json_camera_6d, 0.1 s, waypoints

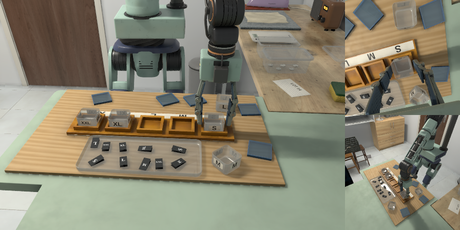R 115 5 763, 0 83 56, 100 4 -6, 66. Base. Camera 492, 0 -83 -56
{"arm": {"position": [0.115, 0.005, 0.763], "rotation": [0.075, -0.554, 0.829, 0.997, 0.044, -0.061], "gripper": 0.066}, "base": [0.000, 0.000, 0.000]}

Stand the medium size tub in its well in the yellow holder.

{"arm": {"position": [0.115, -0.007, 0.755], "rotation": [0.080, -0.566, 0.820, 0.997, 0.043, -0.067], "gripper": 0.066}, "base": [0.000, 0.000, 0.000]}
